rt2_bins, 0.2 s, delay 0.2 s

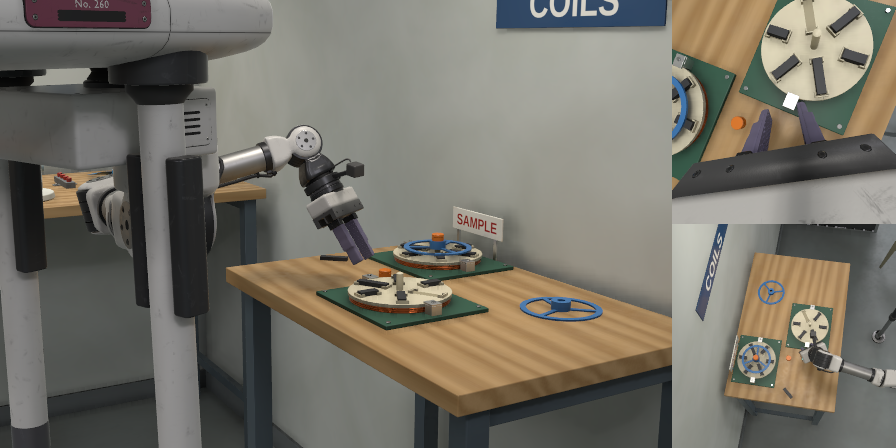R 744 78 62, 12 -53 -84, -97 -23 0, 36. Base. Camera -518 -915 441, 75 63 -20, 64 -77 0

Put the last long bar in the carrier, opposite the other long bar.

0 148 154 126 126 128 137 170 128 128 128
